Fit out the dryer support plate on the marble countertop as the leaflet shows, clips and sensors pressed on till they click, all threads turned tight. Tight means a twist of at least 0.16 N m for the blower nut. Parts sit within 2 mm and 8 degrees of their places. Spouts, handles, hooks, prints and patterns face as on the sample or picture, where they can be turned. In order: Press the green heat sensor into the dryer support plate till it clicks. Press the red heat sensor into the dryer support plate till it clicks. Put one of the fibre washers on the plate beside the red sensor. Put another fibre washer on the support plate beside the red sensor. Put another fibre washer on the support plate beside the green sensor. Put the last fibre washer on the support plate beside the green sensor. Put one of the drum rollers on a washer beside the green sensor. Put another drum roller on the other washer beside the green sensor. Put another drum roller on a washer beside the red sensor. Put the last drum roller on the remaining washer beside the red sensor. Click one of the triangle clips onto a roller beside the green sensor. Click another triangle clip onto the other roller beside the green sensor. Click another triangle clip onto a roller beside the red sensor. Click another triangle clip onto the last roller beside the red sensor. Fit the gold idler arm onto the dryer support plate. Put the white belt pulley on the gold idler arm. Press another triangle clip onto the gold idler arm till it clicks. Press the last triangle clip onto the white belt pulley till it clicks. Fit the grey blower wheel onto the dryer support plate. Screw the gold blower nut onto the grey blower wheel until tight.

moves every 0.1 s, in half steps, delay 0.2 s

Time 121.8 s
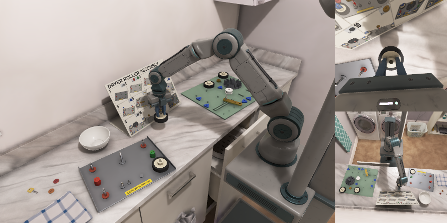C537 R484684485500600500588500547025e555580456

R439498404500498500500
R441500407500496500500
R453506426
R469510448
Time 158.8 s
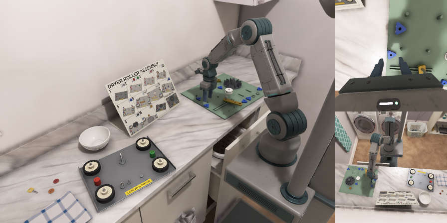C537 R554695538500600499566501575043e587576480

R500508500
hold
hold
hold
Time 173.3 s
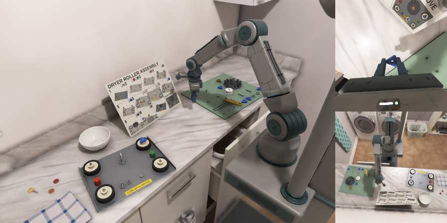C537 R531689526500600500497500600029e583577480

R456500394499512502500
R458498395499514502500
R458500395500514500500
R456500394500514500500
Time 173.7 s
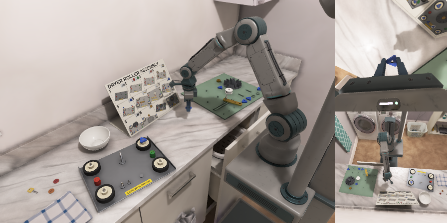C537 R522689504500600500507500600029e578572469

R456500394500514500500
R458500395500514500500
R458500395500512500500
R456498394499512502500
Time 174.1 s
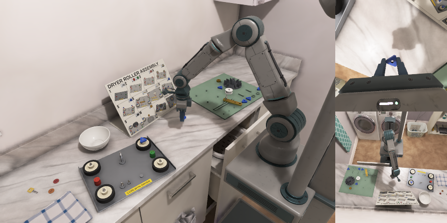C537 R513689483501600500517500599029e573569459

R456500394499514502500
R456500394498514499500
R456500394498514499500
R456500394500512500500
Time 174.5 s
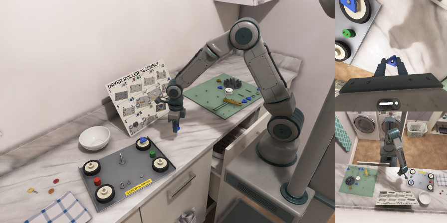C537 R504689461500600500526500597029e567568449

R456498394499512502500
R456498394499514502500
R457500397500514500500
R458502399500512500500
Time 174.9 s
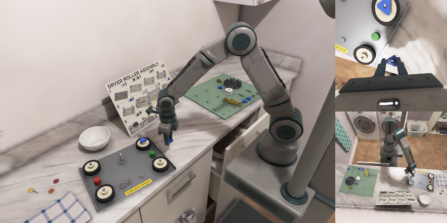C537 R495689439500600500535500594029e561570440

R467506419499510502500
R479510446499508502500
R490514473
R495512491
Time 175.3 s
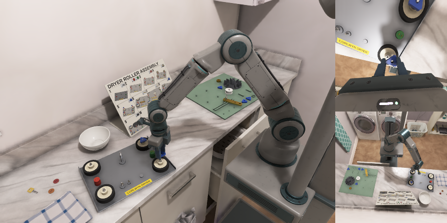C537 R488690420500600500543500591029e555573431

R498508499
hold
R500500500
hold
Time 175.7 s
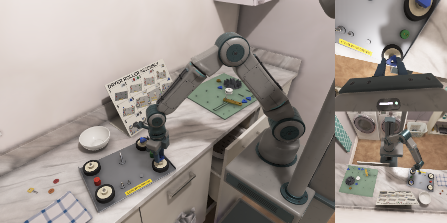C537 R487692418500600500544500590029e552574429

hold
R502500501
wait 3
R500502500
R501504503501500498500
R501510503
R500512500
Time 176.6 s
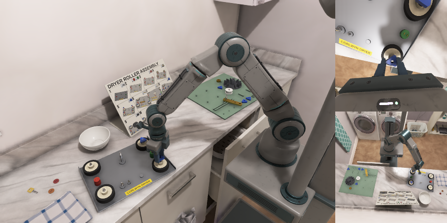C537 R487692418500600500543500590029e552574429

hold
R502504501
hold
hold
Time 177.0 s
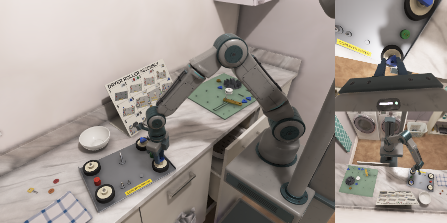C537 R487694418501600500543500590029e551575429

R502506501
R502510501
R502516501
R502516501
R502516501
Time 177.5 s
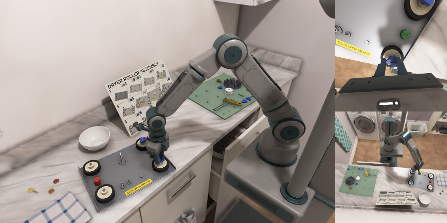C537 R487695418500600500543500590029e551576429

R502522501
R502526501
R502528501
hold
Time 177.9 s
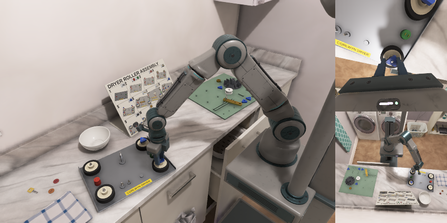C537 R487696418500600500543500590029e550576429

hold
R502516501
R502506501
R502500501
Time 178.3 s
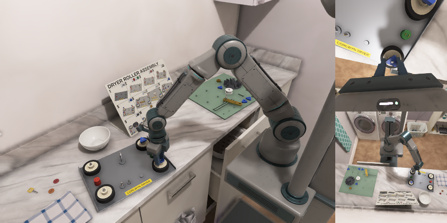C537 R487696418500600500543500590029e550576429

R502496501
R502494501
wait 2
R502496501500500500510
R504492502
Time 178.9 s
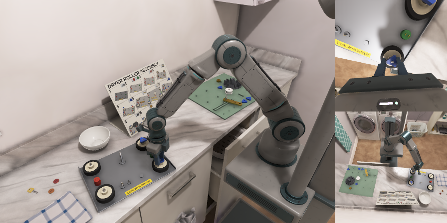C537 R487696418500600500543500590029e550576429

R505476504
R510464511501502498500
R536466536500504500500
R563480564502508501500
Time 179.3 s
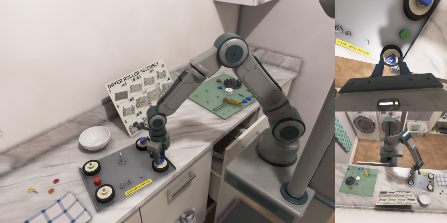C537 R487693419500600500543500590039e551575429

R580492581502510501500
R582498584502510501500
R582500584501510503500
R582500584503510503500
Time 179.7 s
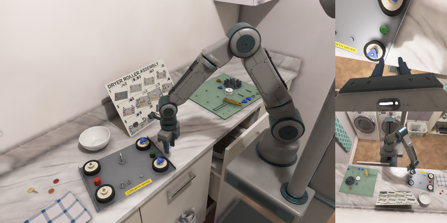C537 R500689432500600501548500588039e561568433

R582500584504510502500
R581500583502508501500
R581500583502508501500
R582500584502510501503
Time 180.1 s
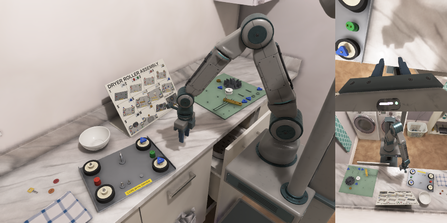C537 R514689447498600502554499584039e572563437

R583500582504510502500
R581500583504510502500
R581500583502510501500
R581500583502510501500
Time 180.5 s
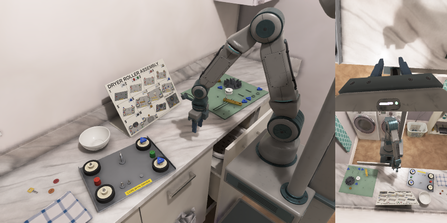C537 R533689466496600504560499580042e582559441

R582500584504510502500
R581498583504508502500
R581500583502510501500
R581500583502510501500
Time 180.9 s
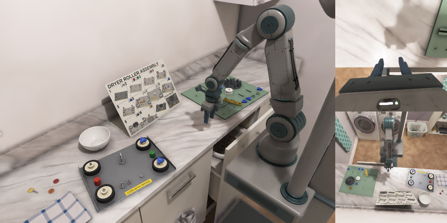C537 R550689483495600506565498576042e590558445

R581500583504510502500
R581500583504508502500
R580500585503510503500
R580500585503510503500
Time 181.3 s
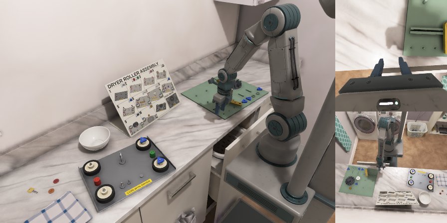C537 R566689500494600508570498571042e596558451

R582500584504510502500
R581500583502508501500e537514543
R581500583502510501500
R582500586504510502500
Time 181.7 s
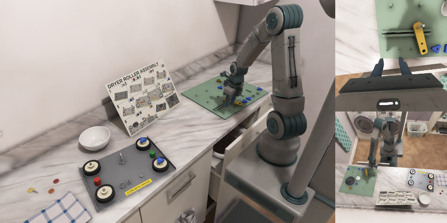C537 R583689518493599510575498567042e602560459

R581500583504510502500
R581500583504510502500
R580500585504510502500
R582498586504508502500
